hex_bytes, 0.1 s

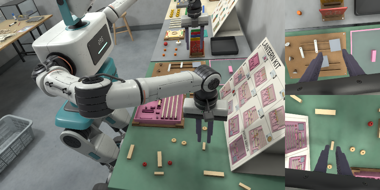R 121 599 463, 0 100 0, -96 0 28, 20. L 196 523 1012, 0 100 0, 99 0 -14, 58. Base. Camera 647, -10 62 78, 99 16 0

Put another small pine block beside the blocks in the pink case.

80080088D800800800D798008008008008008008BA800800800
